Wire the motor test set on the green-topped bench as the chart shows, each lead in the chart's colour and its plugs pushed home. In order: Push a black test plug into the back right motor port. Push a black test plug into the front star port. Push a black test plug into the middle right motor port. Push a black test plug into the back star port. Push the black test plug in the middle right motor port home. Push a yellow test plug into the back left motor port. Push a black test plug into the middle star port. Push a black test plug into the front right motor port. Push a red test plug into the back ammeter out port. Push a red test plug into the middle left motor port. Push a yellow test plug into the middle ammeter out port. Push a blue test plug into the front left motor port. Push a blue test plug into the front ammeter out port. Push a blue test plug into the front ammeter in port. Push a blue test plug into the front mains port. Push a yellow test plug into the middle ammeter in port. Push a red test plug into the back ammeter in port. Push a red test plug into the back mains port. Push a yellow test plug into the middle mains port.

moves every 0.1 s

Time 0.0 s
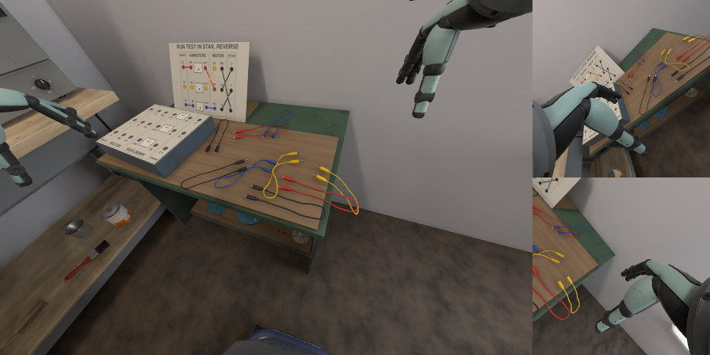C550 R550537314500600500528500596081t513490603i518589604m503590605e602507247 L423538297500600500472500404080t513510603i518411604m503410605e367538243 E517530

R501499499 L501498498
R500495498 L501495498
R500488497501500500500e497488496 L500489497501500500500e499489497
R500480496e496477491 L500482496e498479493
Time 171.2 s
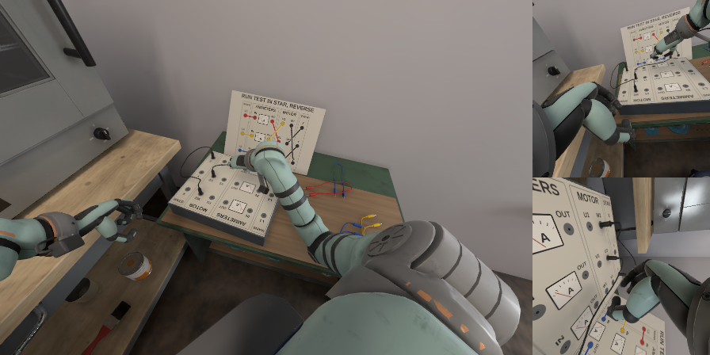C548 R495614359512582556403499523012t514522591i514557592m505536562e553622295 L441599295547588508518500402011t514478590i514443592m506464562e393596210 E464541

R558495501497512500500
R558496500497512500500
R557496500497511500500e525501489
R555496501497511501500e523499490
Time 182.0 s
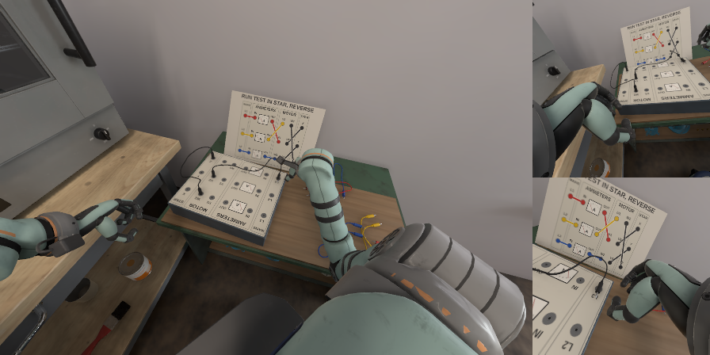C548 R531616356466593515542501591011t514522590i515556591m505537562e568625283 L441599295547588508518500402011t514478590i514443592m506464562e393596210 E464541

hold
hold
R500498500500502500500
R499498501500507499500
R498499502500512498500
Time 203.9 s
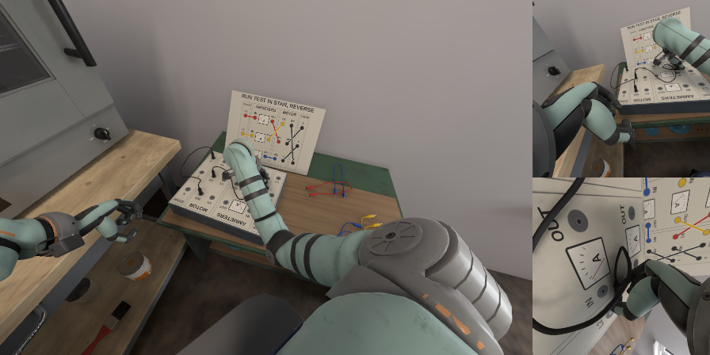C548 R514634354547579461524531592001t515530591i515550592m505536562e524618292 L441599295547588508518500402011t514478590i514443592m506464562e393596210 E464541

Rt501508495i502491494m500500497
Rt501509495i502491495
Ri502491496m500500497
hold
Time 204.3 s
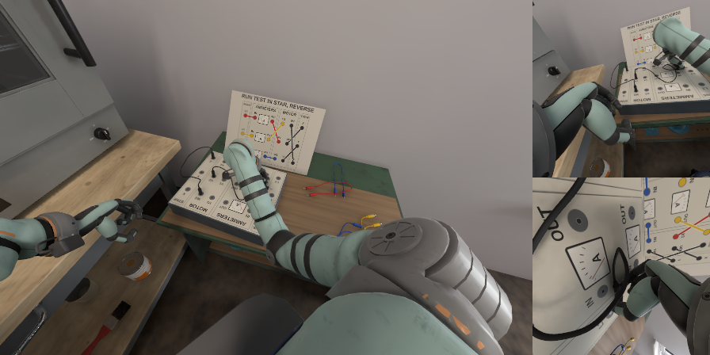C548 R514634354547579461524531592000t514530590i515550591m505536559e524618292 L441599295547588508518500402011t514478590i514443592m506464562e393596210 E464541

Rm500500497
Ri502490495
hold
Rt501504498i501495498
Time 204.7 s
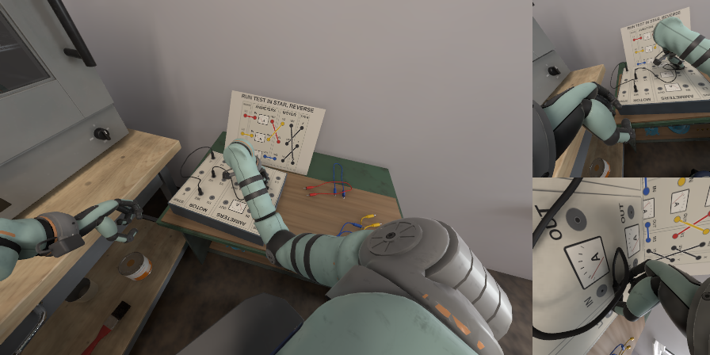C548 R514633354547579461525531592000t514530590i516550592m505536556e524618292 L441599295547588508518500402011t514478590i514443592m506464562e393596211 E464541

R499501498t499500500i499500500m500500501
Rt500499500i500501500
R500499498t500498500i500502500
R500499498501500498500t500497500i500503500
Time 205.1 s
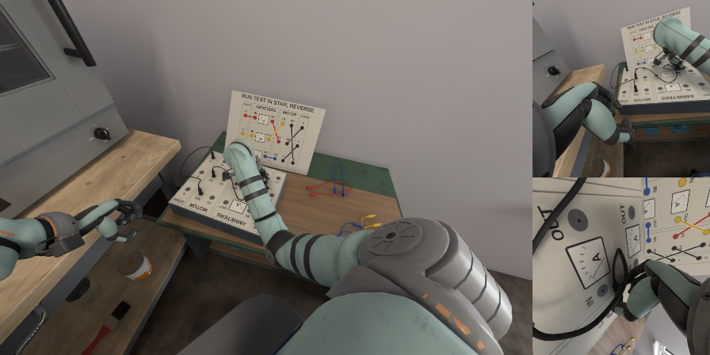C548 R514633354547579460524531592001t514530590i516551592m505536557e524618292 L441599295547588508518500402011t514478590i514443592m506464562e393596210 E464541

R499499498505500493500t500496500i500503500
R499499498508501489500t500493501i499508500m500500502e502502497
R500499499510501488500i499506500m500500504
R500499499510501488500m500500504
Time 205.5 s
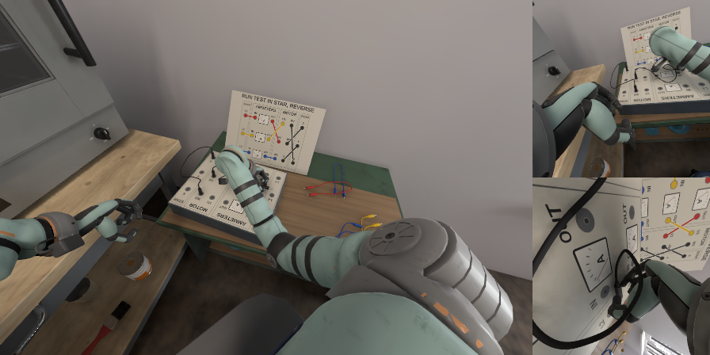C548 R514633353556576467529520594009t514524590i515556591m505536558e525619291 L441599295547588508518500402011t514478590i514443592m506464562e393595210 E464541

R500498499509502488500t500498500i499500500m500500503
R500499499507502490500
R500499499504501493500
R500499499502501497500
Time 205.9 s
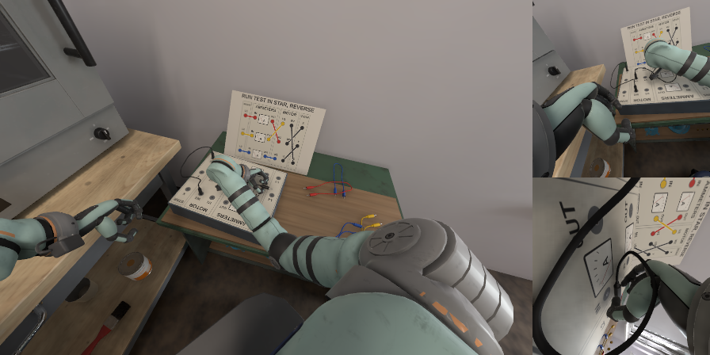C548 R514633353568569475533502594013t514522590i514558591m505536562e526620291 L441599295547588508518500402011t514478590i514443592m506464562e393595210 E464541

R500499499501501499500m500501501
hold
hold
R501502500501498501500
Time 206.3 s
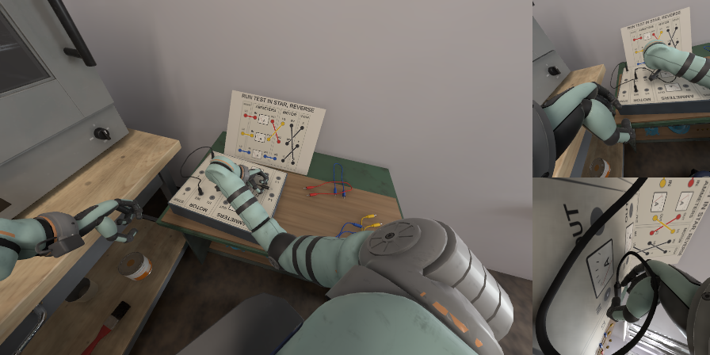C548 R514633353569568475534501594013t514521590i514558591m505537562e526619290 L441599295547588508518500402011t514478590i514443592m506464562e393595210 E464541

R501505501501497502500
hold
hold
hold
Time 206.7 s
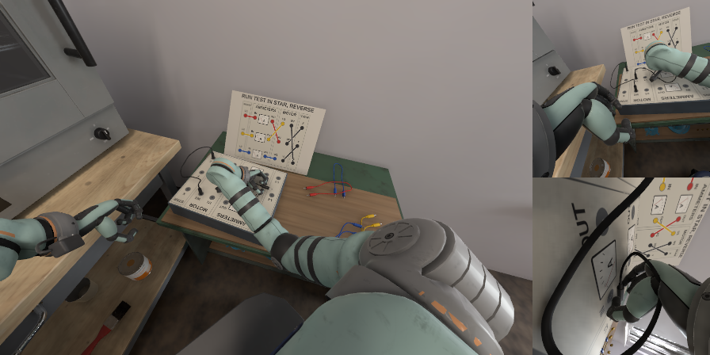C548 R513635354568569477531500595013t514521590i514557591m505537562e527620291 L441599295547588508518500402011t514478590i514443592m506464562e393596210 E464541

Rt501504500i501496500
Rt501505500i501495500
hold
R501501499i500495500
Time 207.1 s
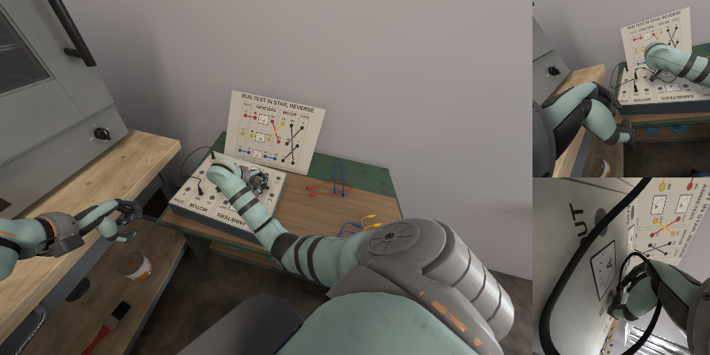C548 R513634354568569477531500595009t514525590i514556592m505537562e527620291 L441599295547588508518500402011t514478590i514443592m506464562e393596210 E464541

Ri500495500
R501501498500500500500t500502500i501494500
hold
Rt500502500i501494499
Rt500502500i501493499
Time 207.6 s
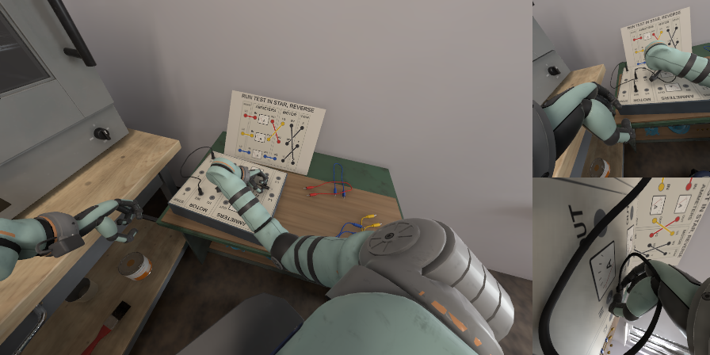C548 R513634354568570478531500595005t515528590i514554593m505537562e527620291 L441599295547588508518500402011t514478590i514443592m506464562e393596210 E464541

Rt500502500
hold
Rt500502500i501493499
Rt500502500
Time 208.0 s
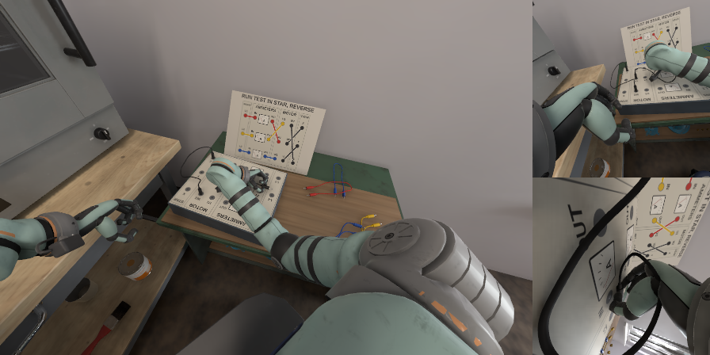C548 R513634354568570478531500595003t515529590i515553593m505537562e527620291 L441599295547588508518500402011t514478590i514443592m506464562e393596210 E464541

Rt500502500i501493499
Rt500498500i501495499
Rt500501499i501494497m500500499
Rt501506497i502490495m500500497
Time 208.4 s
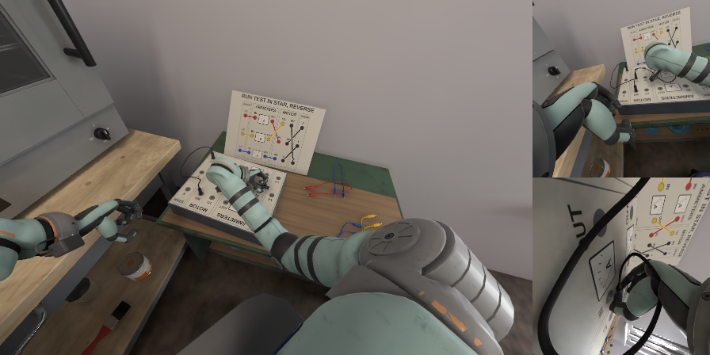C548 R513634354568570478531500595003t515529590i515552593m505537562e527620291 L441599295547588508518500402011t514478590i514443592m506464562e393596210 E464541

Rt501510495i502487493
Ri502488494m500500497
Rm500500497
hold
Rm500500497
hold
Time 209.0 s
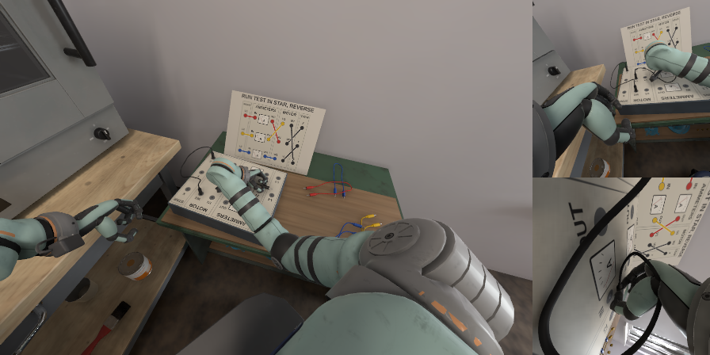C548 R513634354568570478531500595001t515531590i515551592m505537556e527620291 L441599295547588508518500402011t514478590i514443592m506464562e393596210 E464541

R501497499
R500486499500499501500m500500498
R497473498501497503500t501507496i502490495m500500498
R490463497502491509500t501505498i502493497m500500498
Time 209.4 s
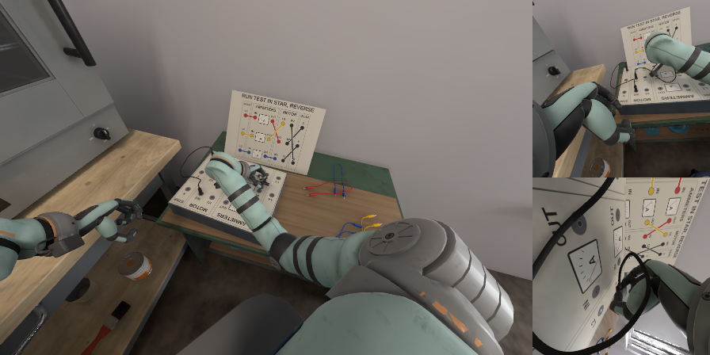C548 R512627354566573481527500596001t515530590i515550592m505537554e526620290 L441599295547588508518500402011t514478590i514443592m506464562e393595210 E464541

R483460496503486514500t501506497i502492496m500501498
R479464495503483516500t501507496i502491495
R477472495502482517500t501508496i501490495
R477485496501482518500t501509495i501490494
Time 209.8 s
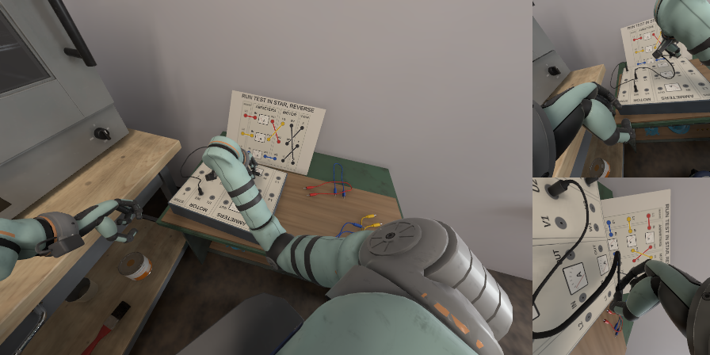C548 R501613352547588500501500600002t515530590i516550592m505538552e524619291 L441599295547588508518500402011t514478590i514443592m506464562e393596210 E464541

R476495496499482518500t501510495
R476498496498482518500
R476498497497482519500e511502505
R476499497495482519500e512501508
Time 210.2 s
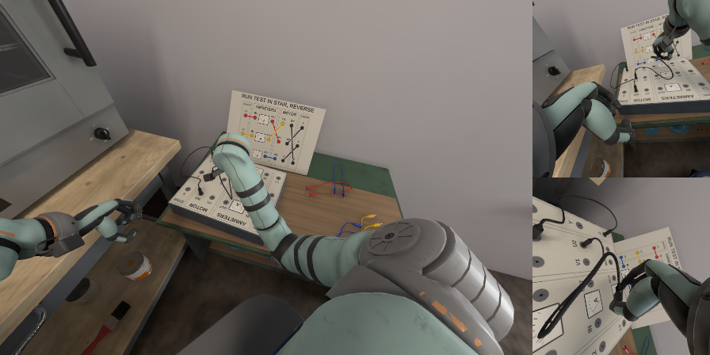C548 R489613351520598506472500596002t515530590i515550592m505538552e527620291 L441599295547588508518500402011t514478590i514443592m506464562e393596210 E464541

R477500497494482518500e515499512
R476500498493482518500e521497518
R476500498491481517500e525494524
R476500498489481516500e520493522
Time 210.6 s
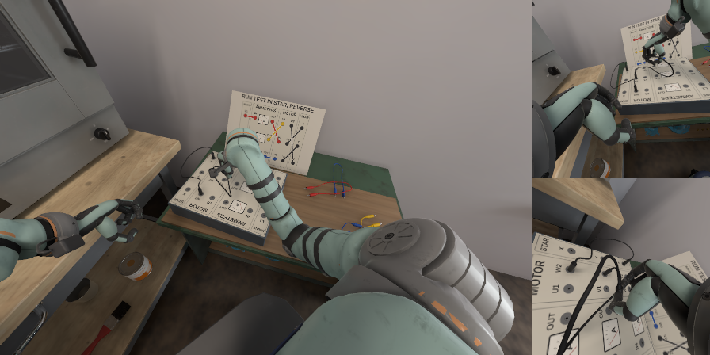C548 R477613350495600497446500584001t515530590i515550592m505538552e535619298 L441600295547588508518500402011t514478590i514443592m506464562e393596210 E464541

R476500499488482516500
R476499499488482516500
R475500499487482515500
R475500499486482513500
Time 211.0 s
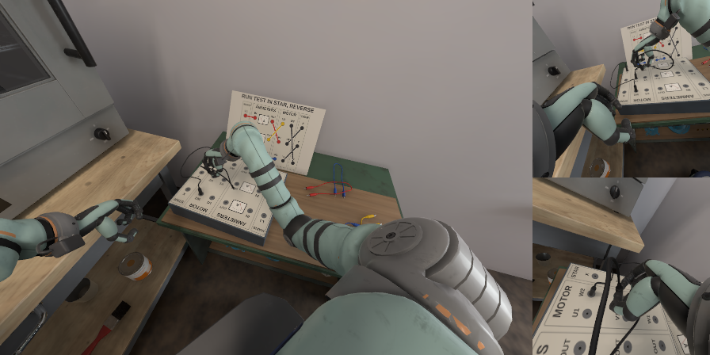C548 R465613349478594474424500565001t515530590i515549592m505538552e536616303 L441600295547588508518500402011t514478590i514443592m506464562e393596210 E464541

R474500500485482512500
R473501500484482511500
R473502499484483510500e487480519
R474505499484484509500
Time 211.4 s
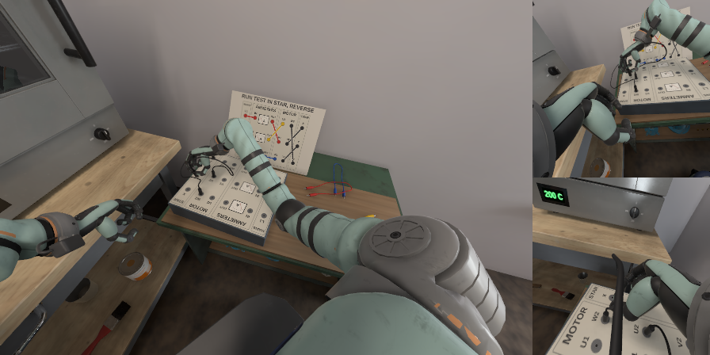C548 R454614348475583449411500545001t515530590i515549592m505538552e530609310 L441600295547588508518500402011t514478590i514443592m506464562e393596210 E464541

R477511500485485507500
R480519499488488505500
R484524498492492503500
R489521498494495502500
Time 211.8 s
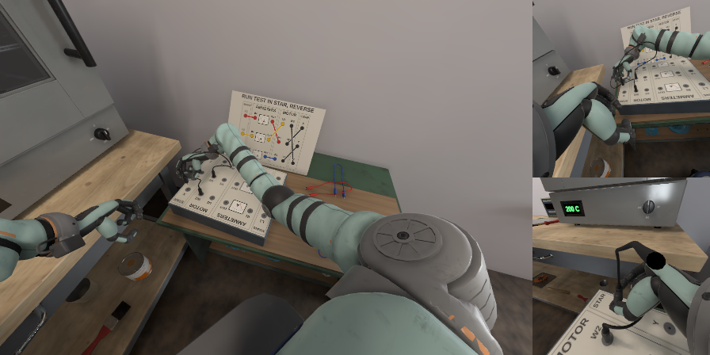C548 R445621347481569431404500526001t515530590i515549592m505538552e520600315 L441600295547588508518500402011t514478590i514443592m506464562e393596210 E464541

R493514498496497501500
hold
R500500499
Rt500508496i502491495
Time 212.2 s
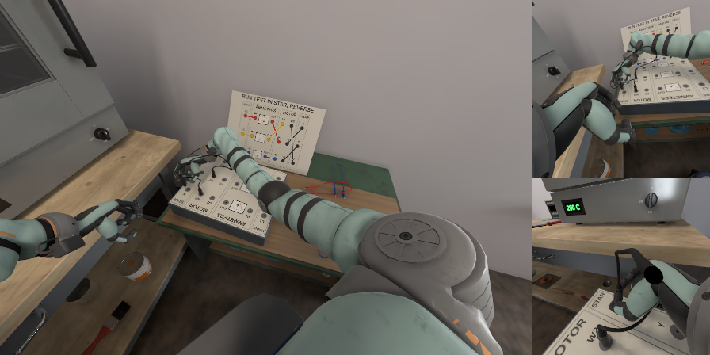C548 R442625347482566427403500524002t515530590i515550592m505538552e517596316 L441600295547588508518500402011t514478590i514443592m506464562e393596210 E464541

Rt500505497i501494497
R502499499t499504498i500495498
R503500499500500499500
R503501499500500498500
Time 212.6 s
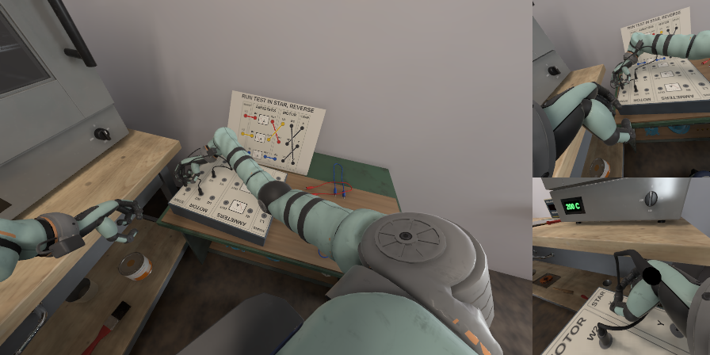C548 R443626347483567428403501524002t514529590i515550592m505538552e517596316 L441600295547588508518500402011t514478590i514443592m506464562e393596210 E464541

R502503499i501495497
R502504499
R502504499
R501503499
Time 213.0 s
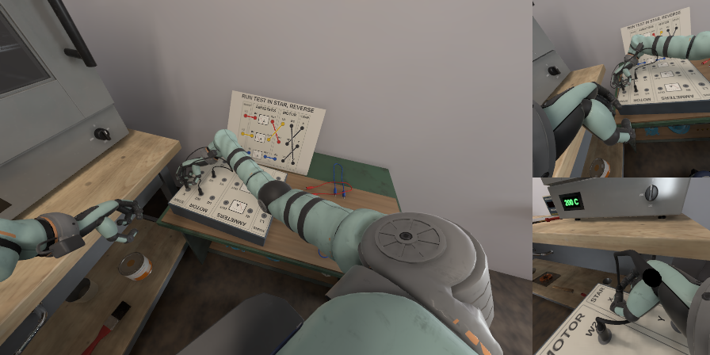C548 R443628347483567428403501524002t514529590i515550592m505538552e517596316 L441600295547588508518500402011t514478590i514443592m506464562e393596210 E464541

R501502499
R501502499
Rt501505498
Rt501506498i501494497
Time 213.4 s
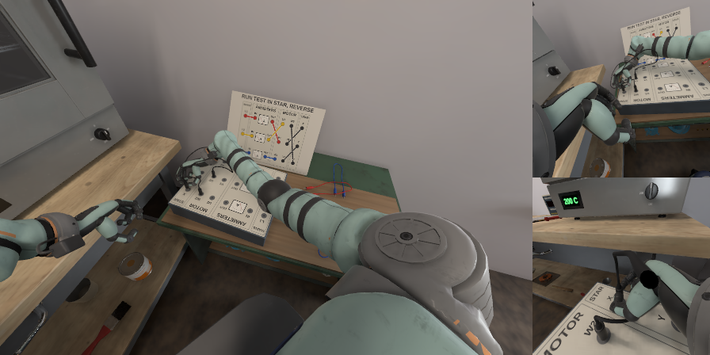C548 R443629347483567428403501524002t514529590i515549592m505538552e517596317 L441600295547588508518500402011t514478590i514443592m506464562e393596210 E464541

Rt501507497i501493496
Rt501508497i502492496
R502500498t501511495i502489494m500500501
R502501498t502517490i503484489
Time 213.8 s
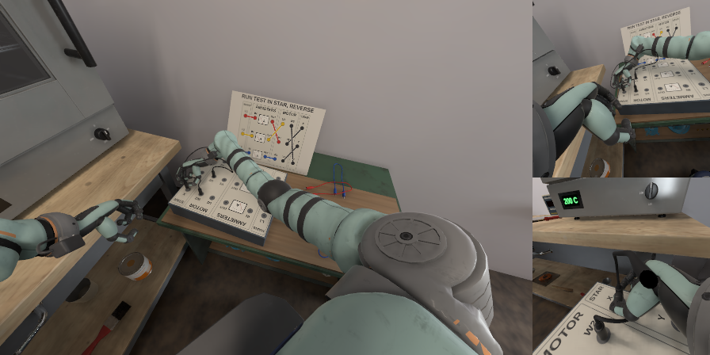C548 R443629347483567428403501524002t515529590i515549592m505538553e517596316 L441600295547588508518500402011t514478590i514443592m506464562e393596210 E464541

R502503498t503519489i504482488
R502505498
R502505498
R502504498m500500499
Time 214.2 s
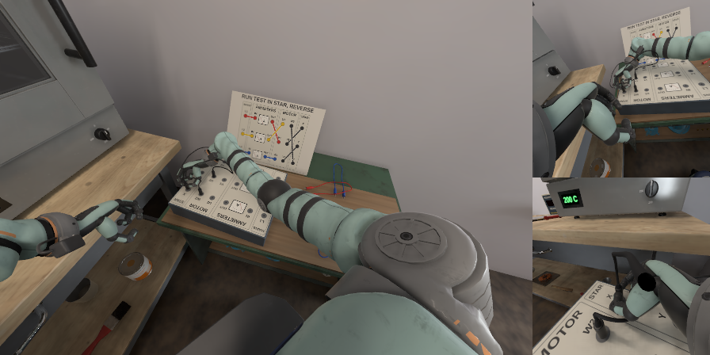C548 R443631347483567428403501524002t515529590i515549592m505538553e517595317 L441600295547588508518500402011t514478590i514443592m506464562e393596210 E464541

R502504498
hold
hold
R502502498t501518489i503483489
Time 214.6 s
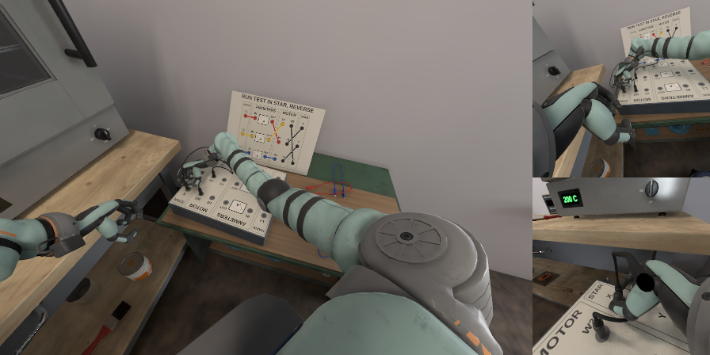C548 R443631347483567428403501524002t516529590i515549592m505538552e516595317 L441600295547588508518500402011t514478590i514443592m506464562e393596210 E464541

R502501499t500512493i502488493m500499503
R501500499t499502498i500498498m500499507
R500497499499500500500t498496500i498504500m500500507
R500494498t498495500i496505500m500499506
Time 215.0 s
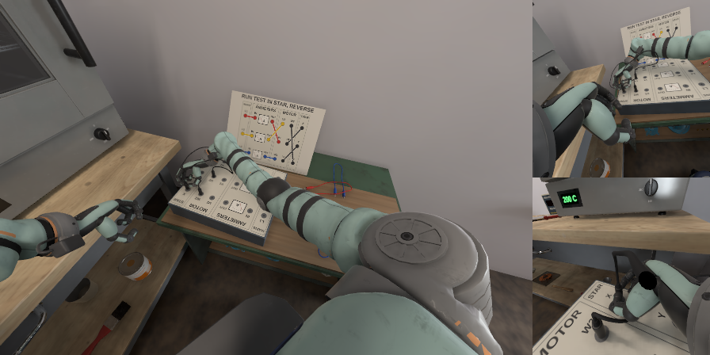C548 R443631347483566427403502524004t515528590i516551591m505537559e516595317 L441600295547588508518500402011t514478590i514443592m506464562e393596210 E464541

R501492497t499495501i498505500m500500504
R501491496t500498501i499502500
R501490497
R501491497t500501500i500499500
